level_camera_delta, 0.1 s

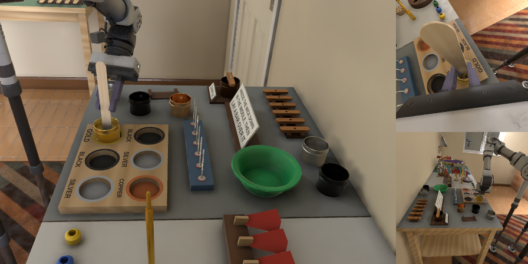R -197 431 711, -14 71 -69, -98 0 20, 23. Base. Camera 529, 3 57 82, 100 -5 0

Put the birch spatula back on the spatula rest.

R499500498500500501477 B500500500
